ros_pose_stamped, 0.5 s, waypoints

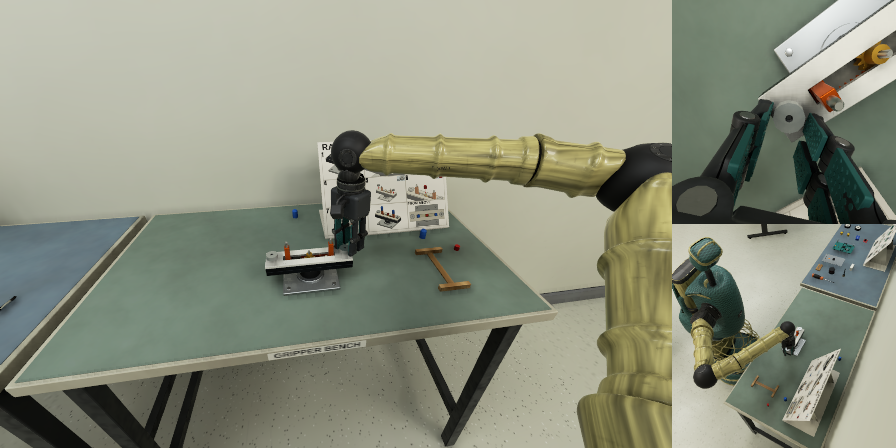R 662 -190 90, 0 0 -100, 84 54 0, 33. Head -14 32. Camera 137 -23 487, 82 -21 -53, -24 -97 0
pose: {position: {x: 0.6619, y: -0.1897, z: 0.0899}, orientation: {x: -0.480, y: -0.877, z: 0.002, w: 0.001}}
gripper: {position: 0.0332}
head: {pan: -0.247, tilt: 0.556}

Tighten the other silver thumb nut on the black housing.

pose: {position: {x: 0.6673, y: -0.1857, z: 0.0899}, orientation: {x: -0.312, y: -0.950, z: 0.001, w: 0.001}}
